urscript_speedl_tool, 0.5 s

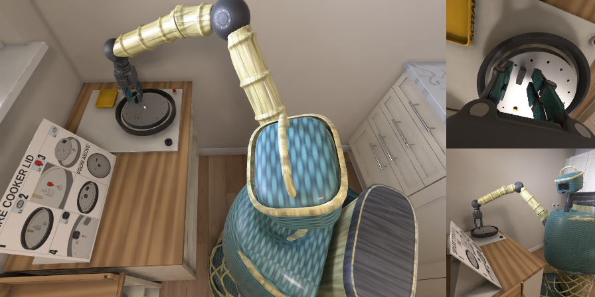R -402 763 794, 0 100 0, 100 0 4, 38. Base. Camera 1672, 1 84 55, 100 -1 0

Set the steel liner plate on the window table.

speedl(in_tool([-0.001, -0.003, 0.031, 0.00, 0.00, 0.02]), a=5)
rq_move(168)
set_base([0.000, 0.000, 0.000])
